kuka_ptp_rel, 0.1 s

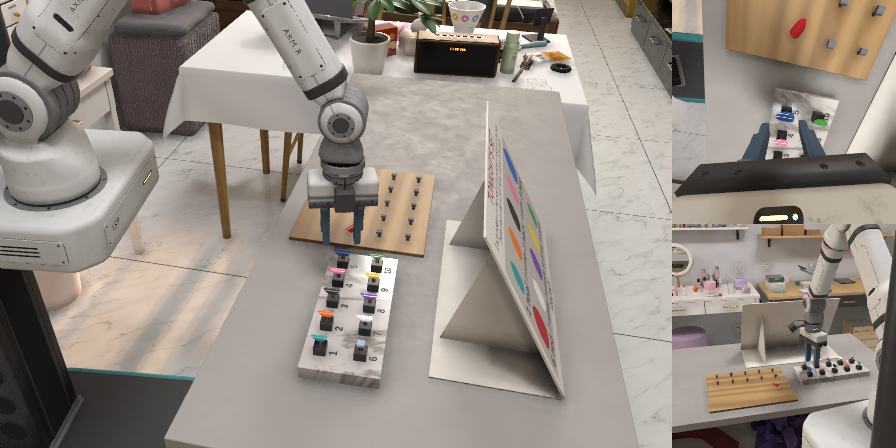R joints 2 36 113 0 31 78, 551 -14 92, 1 0 -100, 98 17 1, 41. Torso joints 543. Base. Camera 606 -848 699, -6 82 -57, 100 9 1

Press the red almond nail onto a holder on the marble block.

PTP_REL {A1 -3.03, A2 0.45, A3 -0.61, A4 -0.65, A5 0.05, A6 -2.48}
